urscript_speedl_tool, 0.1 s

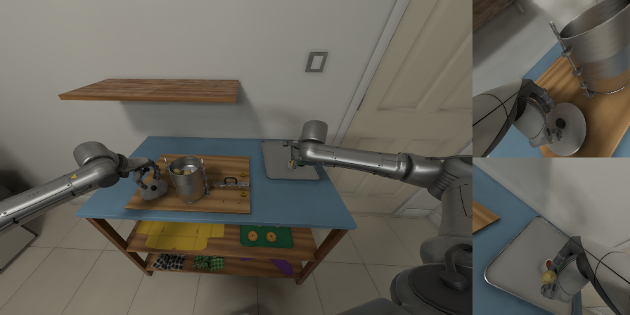R 266 469 564, 4 100 -3, 14 2 99, 17, tips 14 25 134, 16 68 136, 7 48 74, -10 45 66. L -360 488 458, 0 100 0, -37 0 -93, 41, tips 14 -22 134, 26 -79 135, 7 -80 135, -11 -44 72. Base. Head -14 38. Camera 553, 0 62 79, 100 0 0

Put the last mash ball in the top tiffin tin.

speedl(in_tool([0.258, -0.077, -0.090, 0.06, -0.18, -0.27]), a=5) # right
rq_move(250) # right
set_thumb([0.000, 0.000, 0.000]) # right
set_index([0.000, 0.000, 0.000]) # right
set_middle([0.000, 0.000, 0.000]) # right
set_ring([0.000, 0.000, 0.000]) # right
speedl(in_tool([0.000, 0.000, 0.000, 0.00, 0.00, 0.00]), a=5) # left
rq_move(155) # left
set_thumb([0.000, 0.000, 0.000]) # left
set_index([0.000, 0.000, 0.000]) # left
set_middle([0.000, 0.000, 0.000]) # left
set_ring([0.000, 0.000, 0.000]) # left
set_base([0.000, 0.000, 0.00])
set_head([0.00, 0.00])
